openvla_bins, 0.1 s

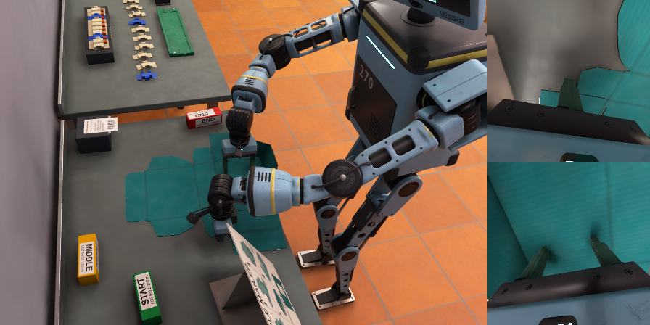R -18 28 1470, -3 80 60, -98 10 -18, 80. L -70 222 1257, -6 70 71, -19 -70 68, 0. Base. Camera 1876, 6 -70 -71

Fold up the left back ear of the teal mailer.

128 128 128 128 128 128 186 128 130 130 128 128 128 0 128 128 128
